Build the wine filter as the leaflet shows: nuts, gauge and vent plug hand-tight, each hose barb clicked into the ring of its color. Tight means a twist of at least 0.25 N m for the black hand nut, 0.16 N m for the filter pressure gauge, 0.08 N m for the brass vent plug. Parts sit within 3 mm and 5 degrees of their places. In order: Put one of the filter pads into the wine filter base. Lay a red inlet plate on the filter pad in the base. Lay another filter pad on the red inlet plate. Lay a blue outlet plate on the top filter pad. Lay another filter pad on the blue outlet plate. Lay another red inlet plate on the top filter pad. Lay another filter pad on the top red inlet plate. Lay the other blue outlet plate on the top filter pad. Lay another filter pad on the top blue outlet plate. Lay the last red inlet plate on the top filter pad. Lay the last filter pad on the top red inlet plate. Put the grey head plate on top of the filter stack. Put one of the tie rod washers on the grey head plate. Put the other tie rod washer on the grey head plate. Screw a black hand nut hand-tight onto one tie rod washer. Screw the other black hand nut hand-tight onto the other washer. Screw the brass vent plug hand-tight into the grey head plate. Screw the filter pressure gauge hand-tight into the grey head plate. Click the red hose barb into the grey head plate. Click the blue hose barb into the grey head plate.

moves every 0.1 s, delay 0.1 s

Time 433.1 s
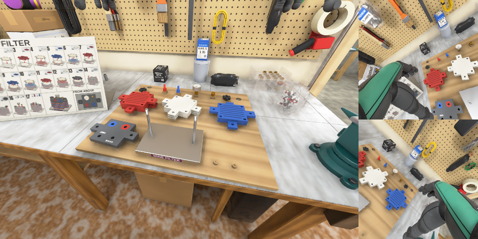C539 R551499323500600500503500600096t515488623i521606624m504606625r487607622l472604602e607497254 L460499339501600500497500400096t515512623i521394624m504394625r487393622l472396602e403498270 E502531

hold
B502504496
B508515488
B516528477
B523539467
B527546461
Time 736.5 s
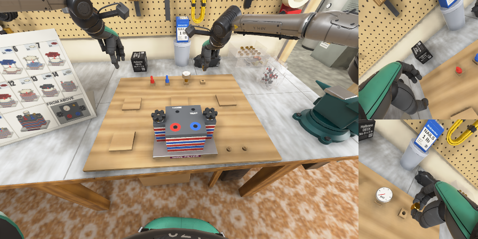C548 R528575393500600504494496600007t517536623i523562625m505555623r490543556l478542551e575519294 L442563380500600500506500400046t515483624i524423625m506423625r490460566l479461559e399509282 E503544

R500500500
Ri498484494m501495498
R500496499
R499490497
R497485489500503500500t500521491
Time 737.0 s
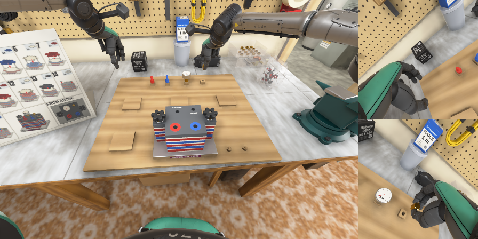C549 R528574393500600504494496600007t518536623i524562625m506555623r490543556l478542551e575518294 L442563380500600500506500400046t515483624i524423625m506423625r490460566l479461559e399509282 E503544

R494485476500509500500t499515495i498487496m500498499
R491488464500515500500t499514495i498488496m500499499e508472488
R489491455500519500500e505470487
R487493450500520500500t500517493i498487495m500497498e501473488
R487494449499521500500t501520492i497485495m500494498e497477490
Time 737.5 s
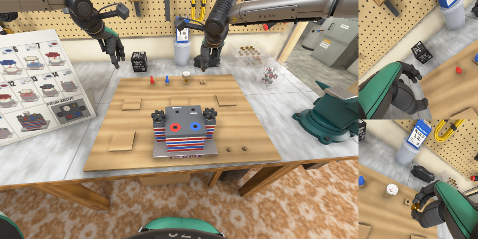C548 R524568376501600505517495598008t516536623i524562625m506557623r490543556l478542551e579507289 L442563380500600500506500400046t515483624i524423625m506423625r490460566l479461559e399509282 E503544

R487494450499521500500t502521491i497485494m500493497e493479491
R487493450499521499500t503523491i497483494m500491497
R487495449498521499500
R486494449499521500500
R487494449499521500500t502521492i497485495m499493497
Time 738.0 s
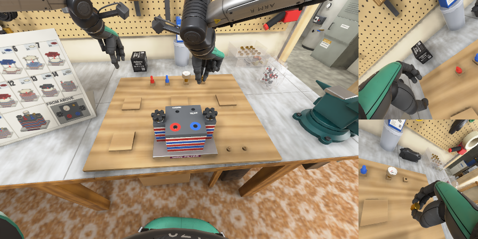C549 R517565349502600504553495585007t516536623i525561625m506556624r490543556l478542551e576496284 L442563380500600500506500400046t515483624i524423625m506423625r490460566l479461559e399509282 E503544

R487493449498520499500t502517494i497487496m499495498
R487493452498520499500t501513495i497489496m500497498e480487496
R488494456499518500500t501510497i498490497m500498500e481489496
R490497464499514500500t501508498i498492497m501500500e485493497
R494502476498510500500i498491497
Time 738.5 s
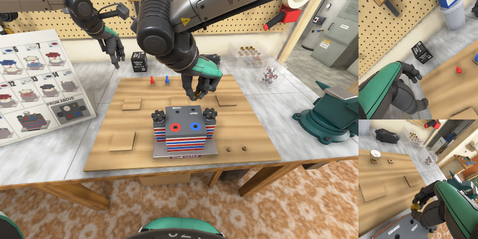C548 R511562324503600503579495561009t515535624i524561626m506557625r490543556l478542551e567489282 L442563380500600500506500400046t515483624i524423625m506423625r490460566l479461559e399509282 E503544

R496503487499506500500t501507498i498492498
Rt501505498i498494498m500501500
Rt501503499i499495499m500502501r500499501l501500501
R500500500499500500500r500499502
Rt501507498i499493498m500499500
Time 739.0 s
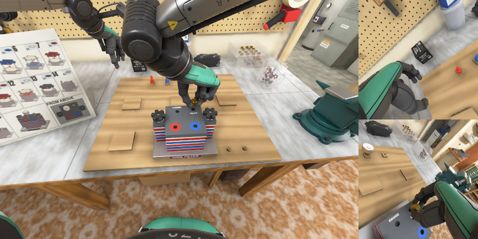C549 R509563319504600502583496555011t515534624i524561626m506559625r490543556l478542551e564488281 L442563380500600500506500400046t515483624i524423625m506423625r490460566l479461559e399509282 E503544

R500500499500500499500t502510497m500497499
R500502499501500497500t502509497r500501499
R499503499502500496500t502510497i498492497m500497499l500500499
R499503499502500496500
R499504499501500496500t502510497r500500499
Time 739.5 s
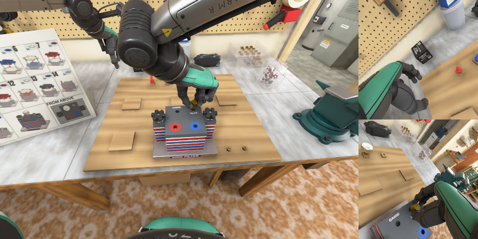C549 R509564319508600504583491555010t515534624i524561626m506558625r490543557l478542551e562489282 L442563380500600500506500400046t515483624i524423625m506423625r490460566l479461559e399509282 E503544

R500506499t502512497i499491497m500497499
R500506500t502513496
Rm500496498
Rt502511497
Rt503509497i498492497m500497499
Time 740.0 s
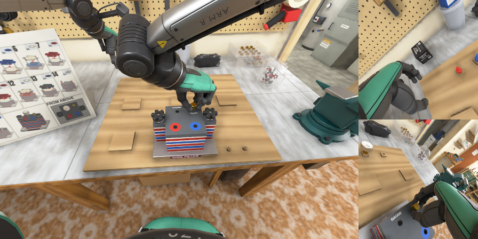C549 R509566319511599504583489555009t515535624i525561625m507558625r490543556l478542551e559489283 L442563380500600500506500400046t515483624i524423625m506423625r490460566l479461559e399509282 E503544

R500499499i498492498m500498500
Rt502508498m500499500
Ri498492498
R500502499t501507498i498493497
R500504499500501500500t501508498i498492497r500500501l500500501
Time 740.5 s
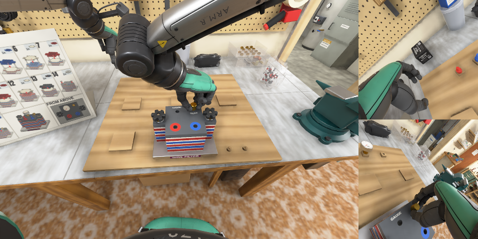C549 R509566319511599504583489555010t516534624i524561626m507558626r490543556l478542551e559489283 L442563380500600500506500400046t515483624i524423625m506423625r490460566l479461559e399509282 E503544

R500503500500513500500t502516495i498488496m499495498
R499503500500528500500t503524490i497483494m499490495
R499503501500543500500t504526489i496482493m499489495
R499502501500554500500i496481492r500500499e478526517
R499502501500559499500t505525489i496480492l501500499
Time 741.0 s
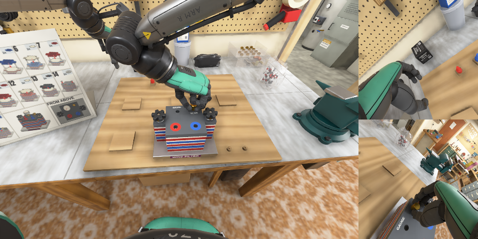C548 R509567319511599500599489511007t515537624i524562626m506556625r490543557l478542552e553493286 L442563380500600500506500400046t515483624i524423625m506423625r490460566l479461559e399509282 E503544

R500502501499560499500m500492496e484518509
R500502501500560500500t505523490i497481493e490511505
R500502500500560500500t505522491i497483494m500494497e507516509
R501502500500559500500t504520492i497484494
R501502501499559500500t503518493m500499499
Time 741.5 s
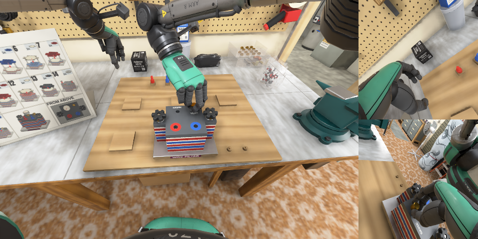C549 R508567320505599490555489417006t516537624i525562626m506553624r490543556l478542551e549503291 L442563380500600500506500400046t515483624i524423625m506423625r490460566l479461559e399509282 E503544

R501503500499560500500t503517494i497485495m500499500e544509503
R501503499500561501500t503516494m500499500
R501503498500561501500t504515495m500499500
R501503498499560501500t504514495i496486495m501500500
R501503498499560501500t505514495m500501500
